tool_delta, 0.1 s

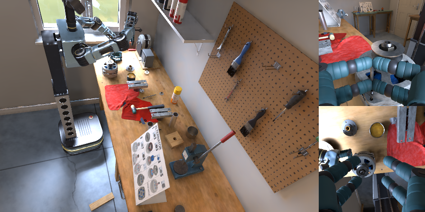R -83 894 1520, 0 100 0, 23 0 -97, 34, tips 19 -25 131, 19 25 131, -19 24 131, -19 -25 131. L -208 1142 1579, -13 17 -98, -99 1 13, 0, tips 19 7 108, 19 -7 108, -19 -6 108, -19 6 108. Base. Camera 1281, 14 72 68, 98 -19 0

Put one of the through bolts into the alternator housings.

R500500500500500500501t500500500i500500500m500500500r500500500 L497500501t500493494i500511491m500510491r500490491 B500500500
